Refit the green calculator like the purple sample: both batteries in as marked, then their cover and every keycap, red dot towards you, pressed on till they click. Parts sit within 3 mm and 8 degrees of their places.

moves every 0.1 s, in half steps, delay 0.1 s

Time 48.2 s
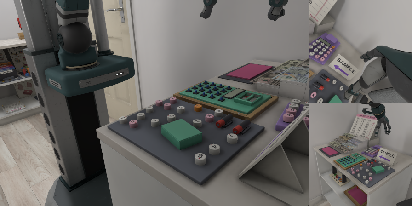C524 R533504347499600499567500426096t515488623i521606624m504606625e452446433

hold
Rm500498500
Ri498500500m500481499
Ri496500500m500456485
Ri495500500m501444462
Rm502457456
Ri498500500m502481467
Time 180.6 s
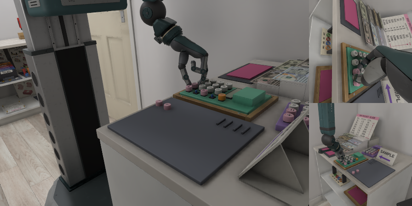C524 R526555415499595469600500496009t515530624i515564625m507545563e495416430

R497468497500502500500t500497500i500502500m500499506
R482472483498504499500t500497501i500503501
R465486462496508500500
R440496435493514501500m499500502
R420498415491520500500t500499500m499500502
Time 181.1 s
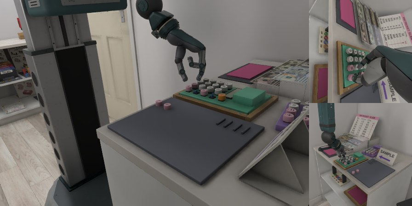C524 R522550409497594467600500492013t515527624i515567626m507544568e490411426

R409496406490524502500
R413498407490524502500m500500502
R436512429492518503500m500500502
R460526458495510502500m500500502
R481520478m500500502
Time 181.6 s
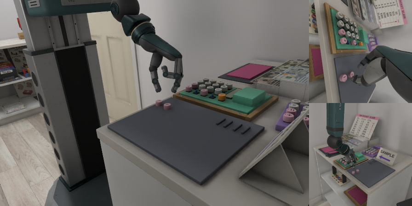C524 R503551389490592462597500474014t515526624i516567626m506543571e481414411

R491508491m500500502
Rm500500502
Rm500500502
R501502498
R511508496500498500500
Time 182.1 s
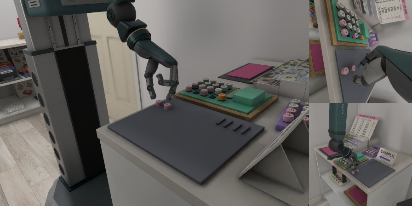C524 R501553388489591461596500473014t515526624i516567626m506543574e481415410

R520516494500496500500
R520524496
R510528498t500505500i500494500
R502520501
Rt500505500i500494500
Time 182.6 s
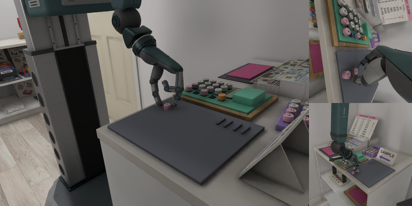C524 R504558387490591461597500475010t515528624i516565626m506543574e484421409

R502500501t501500500i500497499
Rt501504499i501494498m500500499
Rt501506498i501493498m500500497
R500494500
R500472500m500500497
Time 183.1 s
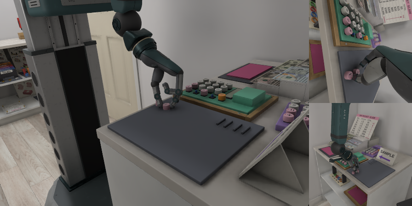C524 R504559387490591461597500475006t515531624i516560625m506543572e484420409

R508452502500498500500m500500497
R546452515500488500500t500506499i501494498m500500497
R591468526500480500500m500500497
R621484533500476500500t500507498m500500497
R625496535500476500500i501493498m500500497
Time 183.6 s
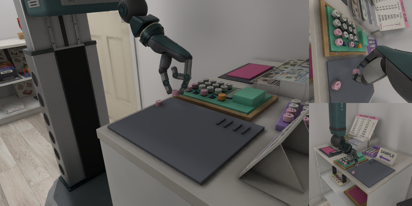C524 R517549390494591460599500484006t515530624i516560625m506544568e486412418

R597508529500482500500t501509498i501492498m500500497
R563518522500488500500t501509497i501491497m500500497
R529516513t501510497i501490497
Rm500501498
hold
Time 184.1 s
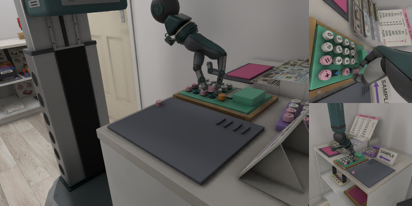C524 R535552395498591459600500496005t515531624i516560625m507544564e491416423

R502500501m500501499
R502500501
hold
hold
R500512500
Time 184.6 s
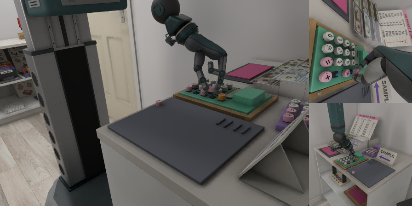C524 R535552395499591459600500496006t515531624i516560625m507545563e492416423

R503524499500500500500t500507498i501493498
R503520499t500502499i500498499
Rt500499500i500501500
Rt500497500i500503500
Rt500497500i500503500
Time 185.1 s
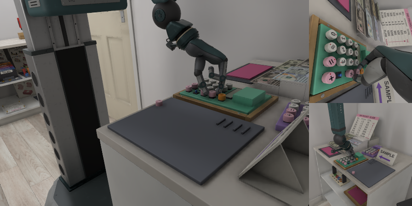C524 R535555395499591459600500496009t515530624i515562625m507545563e493419423

hold
Rt501500500i499503500m500500502
Ri500503500m500497504
R500496500t501500501m500499507
R500482500t500499501i500501500m500500504
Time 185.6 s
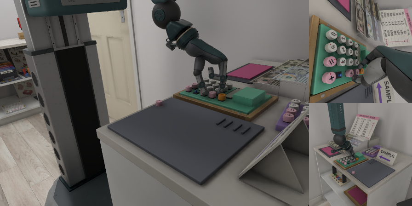C524 R535555395499591459600500496011t515528624i515566625m507543566e493419423

R496468500t500498500i500501500m500500503
R471472500500504500500t500499500m500500502
R444486498500508500500
R407496497500512500500m500500502
R379496495500518500500m500500502
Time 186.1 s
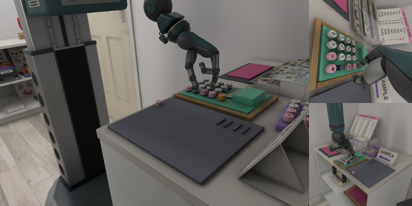C524 R528550395497591459600500493013t515527624i515567625m507543570e490414423

R362496494500522500500m500500502
R365500493500524500500m500500502
R400514494499518502500m499500502
R439524494499512502500
R472520494m500501501
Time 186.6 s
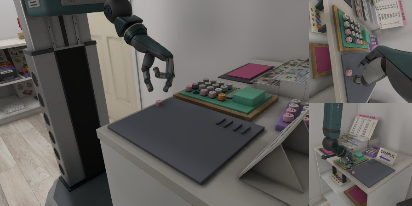C524 R497552395490591461597499475013t515527624i515567625m506543573e482415411

Rm500501501
R496502498
hold
R501502498
R513508495500498500500
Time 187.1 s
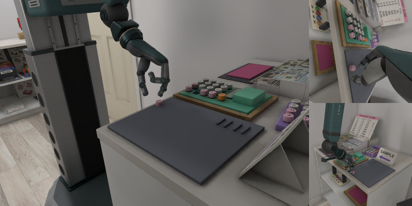C524 R495553394490591460597500474014t515527624i515567625m506544574e482416410

R522518495500496500500
R520526496
R510528498t500505500i500495500
R503518499
Rt500505500i500495500
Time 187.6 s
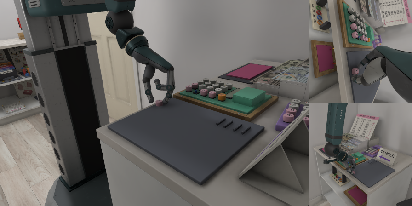C524 R499559393490591460597500476009t515530624i516564626m506544574e484421409

Rt500501500
Rt500505499i500494499m500500499
Rt500509497i501491497m500500497
R500496500t501510497i502490497
R500476500t501511497i502490497m500500497
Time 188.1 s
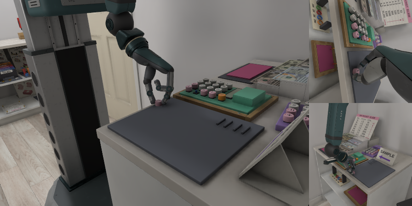C524 R499558393490591460597500476005t515532624i516561625m506544572e484421409

R507454503500498500500m500500497
R540452518500488500500m500500497
R578466536500478500500m500500497
R605482546500472500500
R609496550500472500500m500500497
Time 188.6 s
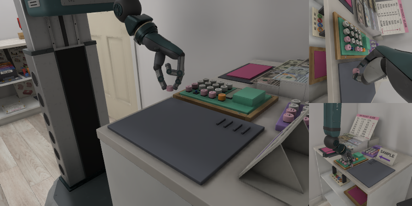C524 R510549398495591459599500486005t515533624i516561625m506544568e485412417

R587510540500480500500
R554518527500488500500
R526514516m500500497
R509506509501498498500
hold
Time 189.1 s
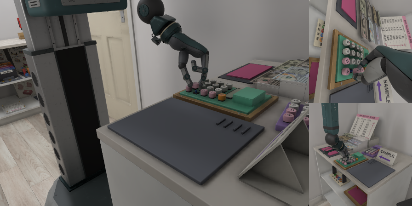C524 R526552405500591459600500499005t515533624i516561625m506544564e492414426

hold
R501514498
R501524498t501507498i501492498m500501499
R501520498t500502499i500497499m500501500
R501506498500500500500t500499500i500501500m500500501
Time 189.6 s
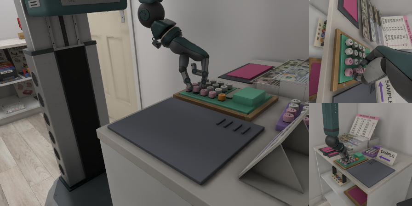C524 R526555405500591459600500499006t515532624i516562626m506545563e493418425

Rt500497500i500503500m500499501
Rt500497500i500504500
hold
Rm500500502
Rt500499500m500500506
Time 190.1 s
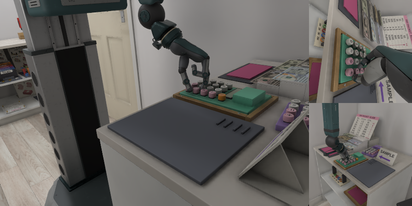C524 R526555405500591459600500499011t515529624i516566625m506544564e493418425

R500498500t500499500m500499507
R500484500i499500500m500498504
R499470502m500499504
R499462502m500500502
R500466500m500500502
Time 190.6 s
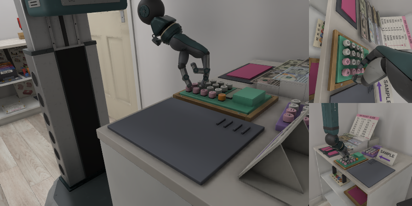C524 R526550405500591459600500499011t515528624i515566626m507542572e491413426

R501478498m500501502
hold
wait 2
Rt500498501i500502501m500501502
Rt500490502i500512502m499499510
Rt500477502i502525502m498512533
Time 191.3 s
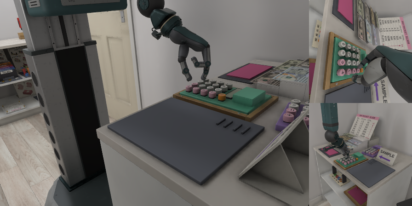C524 R526547405500591459600500499014t515527624i515568626m507543575e490410427

Rt500467499i502530499m496541547
Rt500469497i506527496m498556540
Rm500547519
Rm501530503
hold
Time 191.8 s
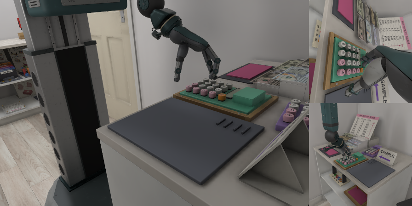C524 R526548405500591459600500499094t515489623i520600626m504596626e490410427

hold
hold
R504494486502492519500t500504501i500498500m500495500
R509486471502484538500i500498500
R518480456506476553500t500508501i500499499m500495500
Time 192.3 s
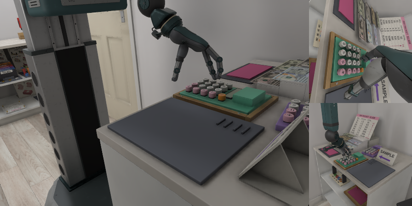C524 R526547403493591459600508503096t515490624i521598626m504603625e488407427

R521480448512470560500m500495500
R526480444517464563500
R527482442521462560500i500507498m500499500
R524486447522466552500t500505501i500505499m500499500
R520492456521474540500t500501500i501505498m500499500
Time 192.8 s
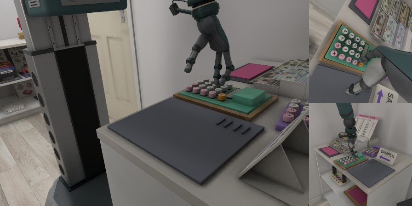C524 R531542389459583463577553534085t515497624i521597627m504598625e489412422

R512496475513486524500i501502499
Ri500499499
Rt500501500i500501500m500499500
R497502501t500499500i500497500
R500516500
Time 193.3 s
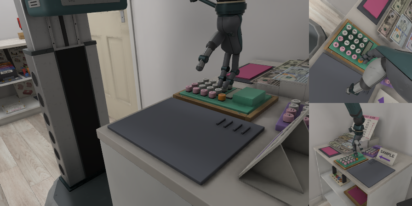C524 R533541385451580466566560546085t515498624i521599626m504597625e491418420

R500530500t500499500i500498499
R500528500i500500499
R499516502
R497506501
R497502501500502500500i500501500
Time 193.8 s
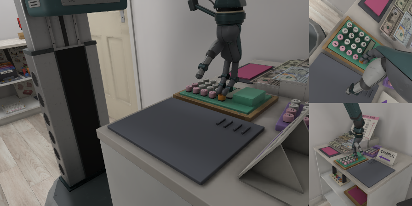C524 R533546385451580466566560545083t515497624i521596625m504596625e492421419

R496502505500524500500m500501500
R496502509500550500500
R496502514500572500500
R496502518500586500500
R500502520500594500500i500503500
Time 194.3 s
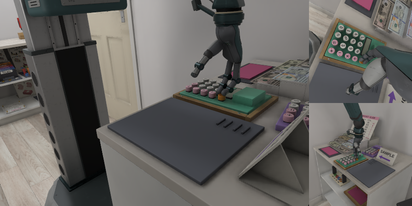C524 R532546388443580482576560524083t515497624i521595625m504596625e492421419

R502502519500596500500
R505502518500596500500i500504500
R508502517502596501500
R511502514502596501500
R514502513500592500500i500505499
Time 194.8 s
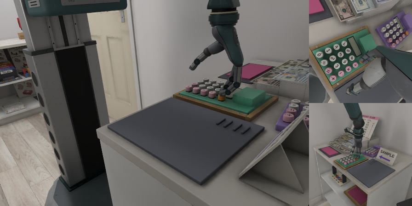C524 R533546394449580531569560459083t515497624i521594626m504596625e491419419

R514502508500582500500
R513502506500568500500i500506498
R507502503500542500500i500506498
Ri500507498
hold
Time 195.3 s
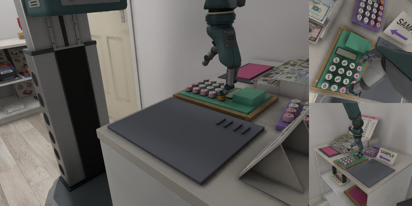C524 R537546398478580555530560426084t515497624i521595625m504596625e490418419

Ri500506499
hold
R500502500502504501500
R502504501502518501500
R506504501502534501500
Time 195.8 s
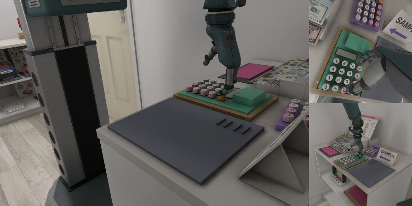C524 R537546398479580556530560425084t515497624i521597625m504597625e490418419

R508504502502544501500
R508504502502544501500
R504504500502530501500
hold
hold
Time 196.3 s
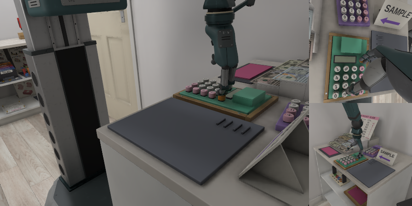C524 R540546398497580560505560420084t515497624i521596625m504597625e490418420

hold
R497484501
R497466501500496500500
R499468497500480500500i500501500
R499486493500458500500i500496501
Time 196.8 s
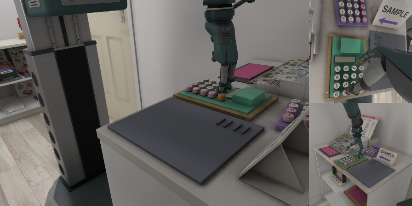C524 R540542398496580560507560420087t515497624i521601624m504597625e489414421

R497498488500440500500
R497498483500430500500i500496501
R495496482499426502500
R498496479500428500500i500499500
R500498480500434500500
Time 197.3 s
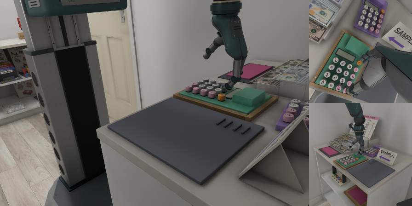C524 R538540394464580548549560436084t515497624i521596626m504597625e490417419

R499498484500446500500
R498498490500468500500
hold
hold
hold
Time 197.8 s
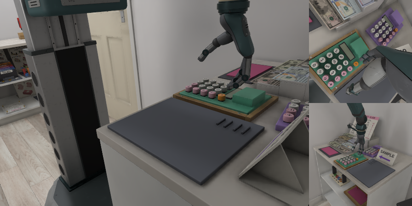C524 R537540390451580534566560455084t515497624i521596625m504597625e490418418

R495508511500514500500
R489514519500528500500
R487518523500536500500
R488518521500534500500
R492516514502522501500
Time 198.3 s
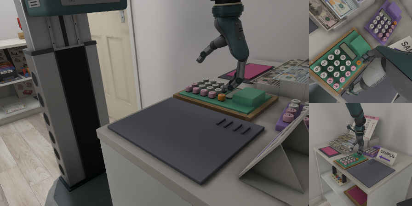C524 R535543394458580543556560443084t515497624i521596625m504597625e490418419

R498514505
R499512502
R500510500
R498506499
R499504502500504500500
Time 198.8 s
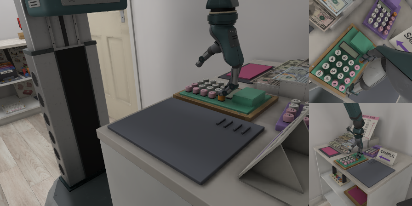C524 R535546396461580545552560439084t515497624i521595625m504597625e490419419

R503502503500520500500
R505502504500536500500i500502500
R505502504500530500500
R502502501
Ri500503499
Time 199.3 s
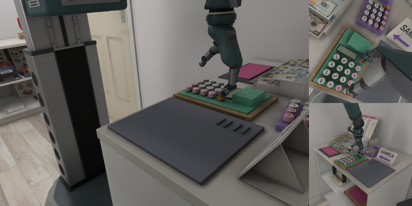C524 R536546397470580552541559431083t515497624i521595626m504596625e490418419

hold
R500502500502502501500i500504499
R502502501502512501500
R504502502502520501500i500505500
R502502501500514500500
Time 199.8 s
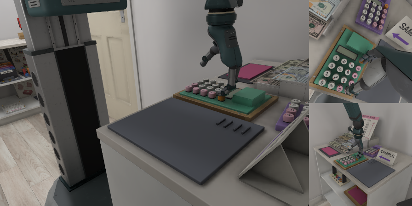C524 R537546397473580553536560429083t515497624i521595625m504596625e490418419

R500502500500506500500m500500501
hold
Ri499506498
hold
R499504502m500500499
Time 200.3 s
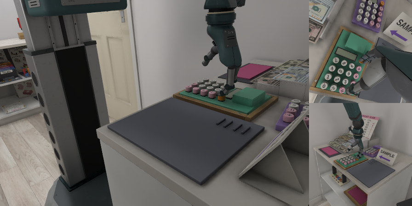C524 R537546397476580554533559427083t515497624i521595626m504596626e490418419

hold
Rm500501499
Ri500505499
hold
R496504498501492503500
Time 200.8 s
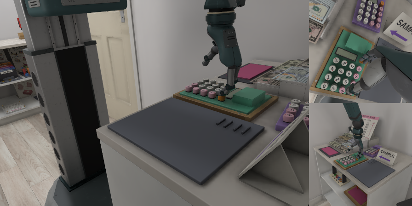C524 R537546397476580554533559427084t515497624i521596625m504597625e490418419

R496504500501484503500
R493512501502486501500i501505499
R492520503
Rm500500501
R494516504503500503500
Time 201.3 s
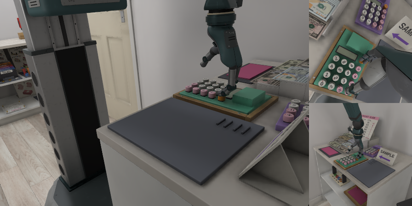C524 R537547397472581552540559429083t515497624i521595625m504596625e490419419

R497500503i500507499
R499484502504502506500t500505500i500499499m500495500
R502480501503522503500t500512500i500489500m500488500
R504488502502546501500t500512500
R503496503502566501500t500502500i500497501m499500500
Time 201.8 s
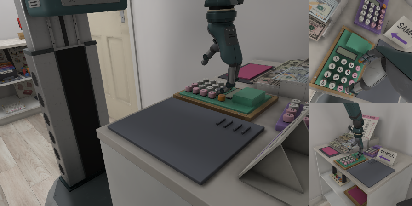C524 R537544397477580555531560426069t515504625i521590625m504588625e489416419

R504498502502576501500t500506500i499496500m500499499
R504498502500582500500t501500500i500499500m500499500
R502500501500582500500t500505500i500495500m500496500
R502500501500582500500t500502500m500497500
R503500499500582500500t500503500m500499500
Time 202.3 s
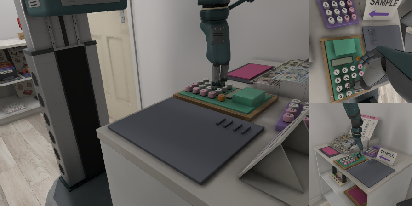C524 R539544397514580559482560422060t515509625i521585626m504585625e489414420

R502498496500582500500t500501500m500499500
R499498497500582500500
R499500497500584500500t500499500
R499500497500584500500
R498498495500582500500
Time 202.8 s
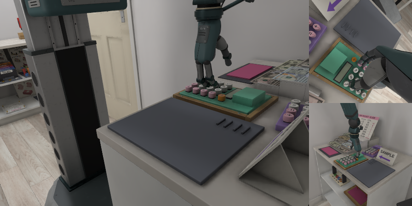C524 R541544396552580530431560460056t515511625i521583626m504583625e488412423

R496498494500580500500
R494500495500574500500
R495500498500564500500
R498500499500540500500t500501500
R501502498
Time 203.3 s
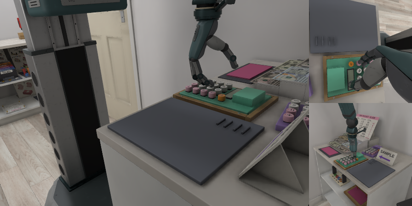C524 R540543393560580493421561509057t515511625i521583626m504583625e489411424

R501514498
R498526499
R497528501500500500500
R497518501
R500508500
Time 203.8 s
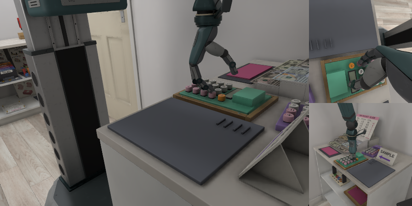C524 R540548393560580491421561512056t515511625i521582626m504583625e491415423

R500504500500498500500
R501502503500476500500
R502502505500448500500
R501502507500424500500
R501502507500408500500
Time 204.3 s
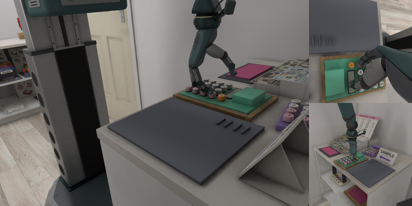C524 R540548394560580505421560493055t515511625i521581626m504582625e490415422

R500502509500402500500i500502499
R498502510500400500500
R496502509500400500500
R495502506500400500500
R493502506500402500500i499502501
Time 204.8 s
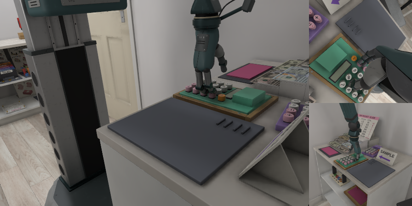C524 R538548398534580550455560434056t515511625i521582625m504582625e489416420

R491502505500400500500
R492502503500400500500
R490502502500400500500
R490502502500402500500i500502500
R491502500500402500500
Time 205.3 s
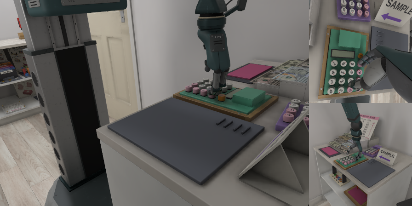C524 R535548399488580559516560422055t515511625i520582625m504582625e490417419

R490502498500400500500i501502500
R491502496500402500500
R493502497500412500500i501503500
R495502498500428500500
R496502498501456503500
